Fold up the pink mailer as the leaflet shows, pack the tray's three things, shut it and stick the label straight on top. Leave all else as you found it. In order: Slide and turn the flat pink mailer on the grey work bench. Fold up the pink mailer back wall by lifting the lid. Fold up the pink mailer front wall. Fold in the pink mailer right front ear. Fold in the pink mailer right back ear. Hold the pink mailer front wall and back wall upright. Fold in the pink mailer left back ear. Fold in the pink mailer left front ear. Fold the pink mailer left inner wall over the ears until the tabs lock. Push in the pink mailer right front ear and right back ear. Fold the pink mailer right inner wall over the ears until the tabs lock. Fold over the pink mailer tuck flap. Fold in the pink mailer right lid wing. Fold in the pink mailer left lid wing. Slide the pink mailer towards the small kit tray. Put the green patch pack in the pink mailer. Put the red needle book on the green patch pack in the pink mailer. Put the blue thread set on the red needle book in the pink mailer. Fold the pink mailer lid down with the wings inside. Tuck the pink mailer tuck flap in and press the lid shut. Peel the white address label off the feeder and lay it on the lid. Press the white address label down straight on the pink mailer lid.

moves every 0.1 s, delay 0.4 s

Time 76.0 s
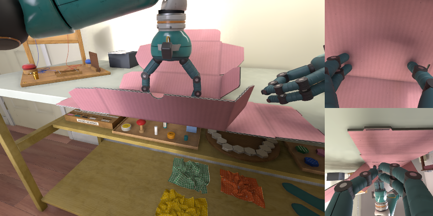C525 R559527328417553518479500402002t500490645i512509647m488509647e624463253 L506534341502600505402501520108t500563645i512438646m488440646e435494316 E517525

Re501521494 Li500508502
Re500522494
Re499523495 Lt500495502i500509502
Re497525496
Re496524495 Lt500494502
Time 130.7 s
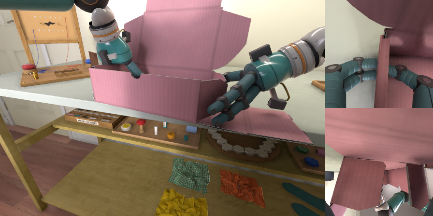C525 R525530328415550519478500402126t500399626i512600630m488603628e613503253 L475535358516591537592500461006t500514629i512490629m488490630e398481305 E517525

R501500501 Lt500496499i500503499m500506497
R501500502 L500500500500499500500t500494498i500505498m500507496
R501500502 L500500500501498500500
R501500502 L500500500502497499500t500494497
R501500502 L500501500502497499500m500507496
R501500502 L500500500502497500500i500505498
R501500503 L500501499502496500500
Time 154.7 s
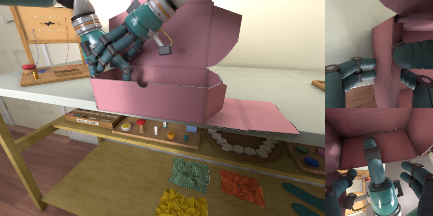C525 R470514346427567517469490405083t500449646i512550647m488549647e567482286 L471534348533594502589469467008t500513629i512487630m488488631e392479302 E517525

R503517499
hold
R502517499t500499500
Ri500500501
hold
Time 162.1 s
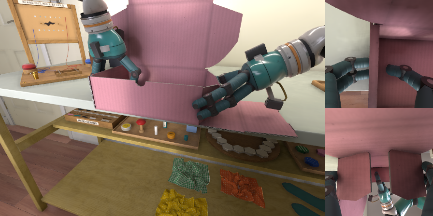C525 R523530330418550527469500405126t500417641i512583641m488586639e613503252 L473532352514594531595496469025t500521629i512478630m488479630e396477305 E517525

L503499509513500498500i500501500
L502500506508500498500
hold
Li500502500
Lm500501500
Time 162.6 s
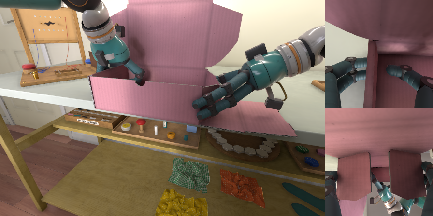C525 R523530330418550527469500405126t500417641i512583641m488586639e613502253 L474532357515584553595502470025t500521629i512479631m488479630e395479304 E517525

Ri500482507m500497501 Lm500501501
L499501501502500500500
L498501502505501499500
L497502502505501498500
L497503502504500498500
L498505502504500499500i500499500
L499506502503500499500
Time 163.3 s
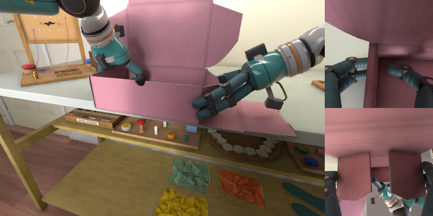C525 R523530330418550527469500405126t500417641i512583641m488586638e613502252 L474532359516580558595503470024t500521629i512480631m488480631e393481302 E517525

Rt500514506i500481507 L500508501502500499500
L500512501502500500500
L499515501502500500500
L499518502503500499500
L498522502504500499500
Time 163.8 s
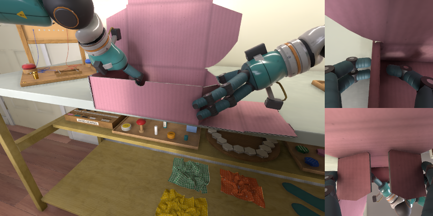C525 R523530330418550527469501405126t500417641i512583641m488586638e613503253 L474533360519575564595502469024t500521629i512480631m488480631e391482301 E517525

L498524502
L498524502504500499500
hold
hold
Rt500511505i500486506m500499501 L497516502504498498500t500501500i500499500m500499499
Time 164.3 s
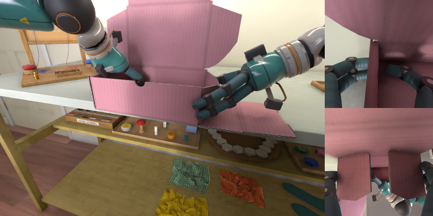C525 R523530330418550527469501405126t500417641i512582642m488586638e613503253 L474534360519574564595502469024t500521629i512480631m488480631e392484301 E517525

R500501501t500504502i500496502m500499500 L497510501502498499500
R502501500t500499499i500501499m500501499 L498503501503499499500
R505500499t500498498i500502498m500502498 L499498500502499500500t500504500i500497500m500496500
R512499497499500499500t500496498i500503498m500504498 L499496499499499501500i500497500
R519498494499500498500t500495497i500505497m500505498 L500495497497500501500t500503500
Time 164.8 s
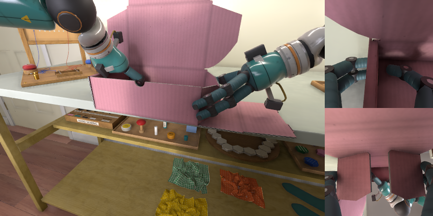C525 R523530330418550527469500405126t500417641i512582642m488586638e613503253 L474534360519576562595502468024t500521629i512480631m488480631e392483302 E517525

R524497491499500497500t500489492i500511493m500511495 L500496496495500502500m500499500
R528496490499500497500t500506503i500497502m500498502 L500498495493500502500
R529497491t500506504m500490507 L501499495493500503500
R527497491t500505504i500493505m500490506 L501498496493500503500
R517498494t500503503i500494504m500491506 L501499497
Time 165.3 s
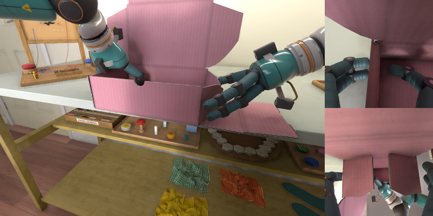C525 R530529327419552526469500405126t500412638i512586639m488591636e618500248 L474533358516580558595503469032t500525629i512477631m488476631e393481302 E517525

Rt500501500i500499500m500497501
Rt500507503i500494502m500493503 L499501499499500500500
Rt500504501i500498501m500497501 L500501500
Rt500508504i500493503m500493503
Rt500513506i500490505m500490505
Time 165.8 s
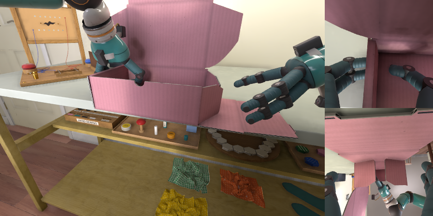C525 R542528323420554526469500405126t500415640i512583641m488585640e623497242 L474532356513586549595504469032t500525629i512476631m488476631e395480304 E517525

Rt500515506i500488505m500489505
Rt500513505i500490504m500489505
Rt500508502i500493502 Lt500505506i500494506m500494506
Rt500505501 Lt500519514i500479514m500479514
Rm500497501 Lt500538517i500461516m500461516
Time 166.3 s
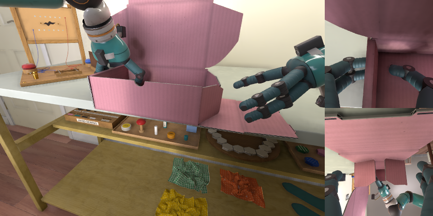C525 R542528323420554526469500405126t500424644i512576645m488577644e623497242 L474532356513587548595503469032t500525629i512476631m488476631e395480304 E517525

Lt500539511i500457510m500457510
Rm500499500 Lt500531503m500470503
Lt500517498i500485499m500485499
hold
hold
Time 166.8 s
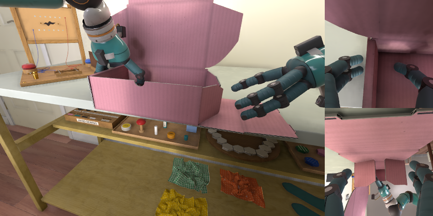C525 R542528323420554526469500405110t500438649i512565648m488566649e623497242 L474532356513587548595503469069t500543643i512457644m488457644e395480304 E517525

hold
Rt500483495i500512497m500512496
Rt500482494i500515495m500515494
hold
Rt500507500i500489500m500491500 L500500499t500491500i500509500m500509500
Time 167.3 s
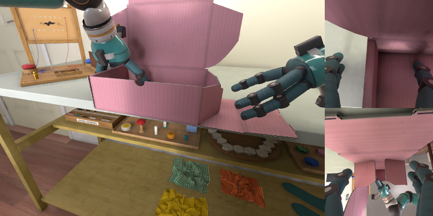C525 R542528323420554526469500405109t500439649i512565648m488565649e623497242 L474532356513587548595503469126t500575645i512426647m488426647e395480304 E517525

R501500500t500518502i500488502m500491502 L500499497498499501500t500487500i500512500m500512500
R501500499i500490502 L500499496496499502500t500488500m500511500
R501500499t500509500i500494500m500493501 L500499497496500502500t500491500i500510499m500511499e503495503
R501500499t500498499i500495500 L500499496497500501500t500493500i500510500m500511500
R501500499t500497500i500495500 L500499496497500501500t500494500i500511500m500511500
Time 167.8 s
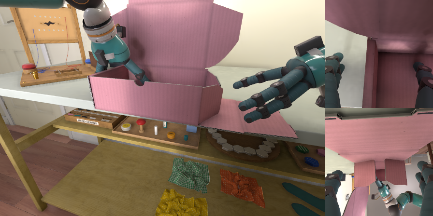C525 R542528323420554526469500405126t500424644i512576645m488576644e623497242 L474532356513587548595503469126t500574645i512428647m488428647e395480304 E517525

R501500499t500498500i500495500m500495500 L501500496496500502500t500494500i500511500m500512500
R501500499t500502500m500495500 L501499497496500502500t500494500i500511500m500512500
R501500499t500503500 L501499496496500501500t500493500i500511500m500511500
R501500499i500497501 L500499496496499501500t500492500i500504500m500505500
R501500499t500512501i500490501m500491501 L500499496497499502500t500492500i500505500m500503500
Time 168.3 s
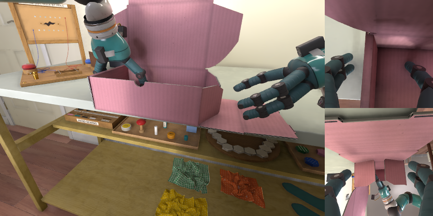C525 R542528323420554526469500405107t500438645i512562647m488563647e623497242 L474532353510590542595504469095t500557646i512446647m488446647e397478305 E517525

R501500499t500502500i500497500m500497500 L501499496497500502500t500491500
R501499499500501500500t500509501i500493501m500492501 L501499496496500502500t500499500i500504500m500504500
R501499499t500495499i500506499m500504499 L500499497496500501500t500489499i500512499m500512499
R501500499 L500499497496500501500t500498500i500502500m500502500
R501500499i500506499 L500499496496500502500t500486498i500508499m500508499
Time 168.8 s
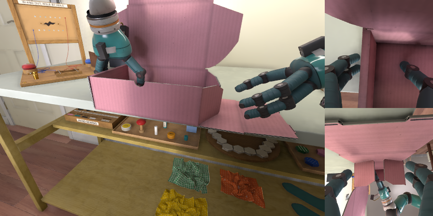C525 R543528322420554526469500405098t500442646i512556647m488557647e624497241 L474532351507593536595505470073t500548646i512457647m488459647e399478307 E517525

Rm500503500 L501499496497500502500t500502500i500495500m500494500
R501500500 L501499496497499502500i500495500
L500500496496499501500
L500500496496500501500
L500499496496500502500
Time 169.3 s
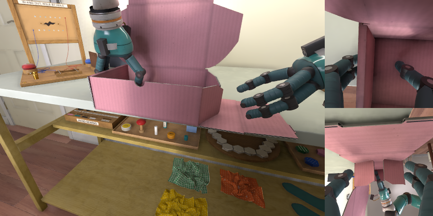C525 R544528322420554527468500405098t500442646i512557647m488557646e624497240 L474531349504596529595505469056t500538645i512465647m488465646e401478308 E517525

L500499497497500502500
L501499497497500501500
L501499496496500501500
L500500496496500502500
L500503497497500502500
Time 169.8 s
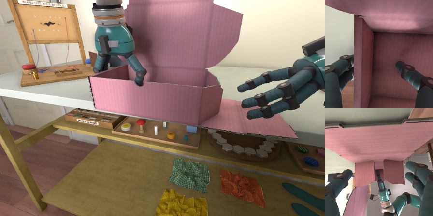C525 R544528322420554527468500405100t500441645i512558646m488558647e624497240 L474531346501597522595506469063t500541645i512460647m488460646e403477310 E517525

R493501502t500506500i500495500m500495500 L501508498
R481502506 L501513498499499500500
R474502509i500495500 L501512499
R473501509
R475502509t500512501i500490501m500490501
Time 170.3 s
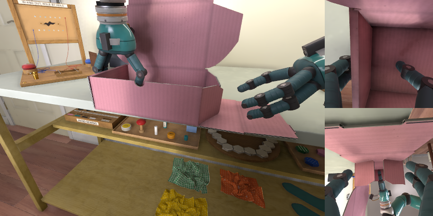C525 R544528322420554527468500405100t500441645i512558646m488558647e624497240 L474531344498599516595507469064t500541645i512460647m488460646e405478311 E517525

R477501509t500499500i500498500m500498500 Lt500502501
R478500508t500508500i500491500m500491500
R478500508t500494500i500504500m500503500 Lt500503501
R477500508t500495500i500504500m500503500 Lt500504501
R477500508t500493500m500506500
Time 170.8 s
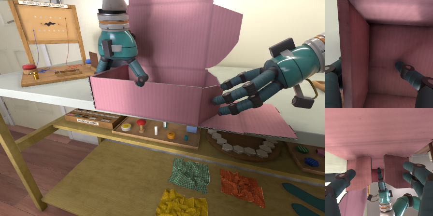C525 R531529326420554526469500405086t500448646i512551647m488552647e618499248 L475534344499599515595506470063t500539645i512460647m488460646e405479311 E517525

R477500508t500495499m500505499
R477500508t500496499m500505499 Lt500505501
R482500506
hold
R507500498t500499500 Lt500505501
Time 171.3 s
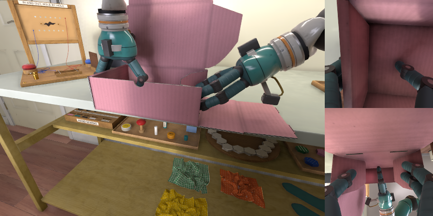C525 R519529330420554527468500405086t500447646i512551647m488550647e612500256 L475534344499599515595505470063t500539645i512460647m488460646e405479311 E517525

R524500492 Lt500506501
R536500489t500501500
R539500487 L500506500
R539498485501499500500t500506500i500496500m500495500 Lt500506501
R540498482503498499500
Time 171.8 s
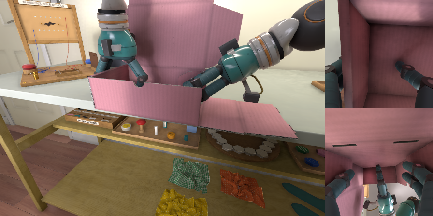C525 R514529332420554526468500405090t500445645i512552647m488553646e608500259 L475534344500599515595505469063t500540645i512460647m488460646e405479310 E517525

R542497479504497498500i500496500 Lt500507501
R543497475505496498500i500495500m500494501
R533497479505496499500t500502500m500495500
R515499490
Rt500503500i500498500
